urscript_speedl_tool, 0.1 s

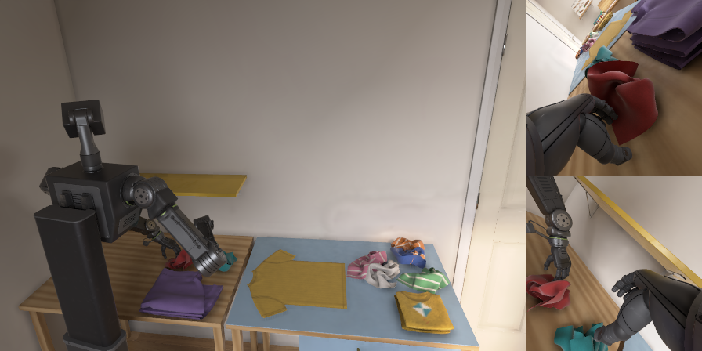R -328 885 1560, -6 94 33, -17 -34 93, 61, tips 12 3 105, 18 77 106, 3 76 105, -10 76 102, -23 75 92. L -532 1086 1707, 0 100 8, -100 0 7, 48, tips 13 -9 105, 18 -69 105, 3 -70 105, -11 -70 102, -23 -72 92. Base. Camera 1906, -2 36 93, 100 5 0

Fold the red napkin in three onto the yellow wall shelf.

speedl(in_tool([0.000, 0.000, 0.000, 0.00, 0.00, 0.00]), a=5) # right
rq_move(61) # right
set_thumb([0.000, 0.000, 0.000]) # right
set_index([0.000, 0.000, 0.000]) # right
set_middle([0.000, 0.000, 0.000]) # right
set_ring([0.000, 0.000, 0.000]) # right
set_little([0.000, 0.000, 0.000]) # right
speedl(in_tool([0.000, 0.000, 0.010, 0.00, 0.00, 0.00]), a=5) # left
rq_move(103) # left
set_thumb([0.000, 0.000, 0.000]) # left
set_index([0.000, 0.000, 0.000]) # left
set_middle([0.000, 0.000, 0.000]) # left
set_ring([0.000, 0.000, 0.000]) # left
set_little([0.000, 0.000, 0.000]) # left
set_base([0.000, 0.000, 0.00])
